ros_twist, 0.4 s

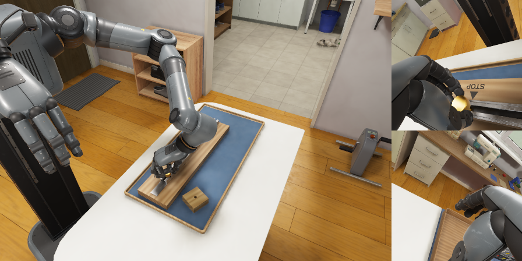R 504 -52 1235, 0 0 -100, 100 0 0, 96, tips 17 -13 122, 29 106 123, 6 107 125, -18 107 121. L 466 229 867, 0 -2 -100, 67 75 -1, 21, tips 23 -28 123, 25 -69 125, 6 -63 124, -13 -42 57. Base. Camera 908 -149 1541, -49 58 -65, 76 65 0

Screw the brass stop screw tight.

right_twist: {linear: {x: 0.000, y: 0.000, z: 0.000}, angular: {x: 0.00, y: 0.00, z: 0.00}}
right_gripper: {position: 0.096}
right_thumb: {thumb_x: 0.000, thumb_y: 0.000, thumb_z: 0.000}
right_index: {index_x: 0.000, index_y: 0.000, index_z: 0.000}
right_middle: {middle_x: 0.000, middle_y: 0.000, middle_z: 0.000}
right_ring: {ring_x: 0.000, ring_y: 0.000, ring_z: 0.000}
left_twist: {linear: {x: 0.000, y: 0.000, z: 0.000}, angular: {x: 0.00, y: 0.00, z: 0.00}}
left_gripper: {position: 0.039}
left_thumb: {thumb_x: -0.009, thumb_y: 0.020, thumb_z: 0.003}
left_index: {index_x: 0.001, index_y: -0.014, index_z: 0.000}
left_middle: {middle_x: 0.000, middle_y: -0.032, middle_z: 0.002}
left_ring: {ring_x: 0.000, ring_y: 0.005, ring_z: 0.015}
cmd_vel: {linear: {x: 0.000, y: 0.000}, angular: {z: 0.000}}
